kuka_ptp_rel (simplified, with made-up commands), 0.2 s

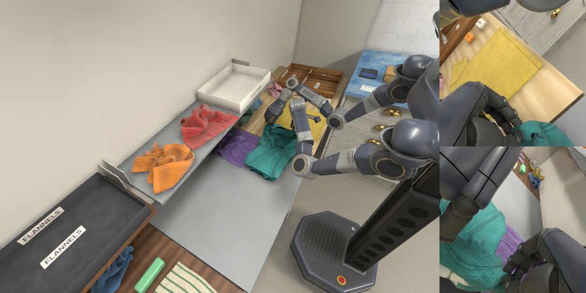R joints 10 41 3 64 44 -96 -90, 579 -172 149, 19 12 -97, 12 98 15, 0, tips 16 44 122, 22 58 125, 4 56 124, -13 53 121, -28 55 109. L joints -13 49 -48 70 50 -80 -39, 428 -161 148, 8 14 -99, 12 98 15, 0, tips 16 -43 122, 21 -58 125, 4 -57 125, -13 -54 122, -27 -55 110. Torso joints 666. Base. Camera 247 788 978, 43 -56 -71, -84 -54 -8

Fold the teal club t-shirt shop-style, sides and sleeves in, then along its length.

R: PTP_REL {A1 0.53, A2 0.03, A3 0.21, A4 -0.30, A5 0.25, A6 -0.29, A7 -0.60}
L: PTP_REL {A1 -0.86, A2 0.49, A3 -0.04, A4 -0.87, A5 -0.10, A6 0.27, A7 0.35}
SET_base({forward 0.2, left 1.7, turn_left 0.01})
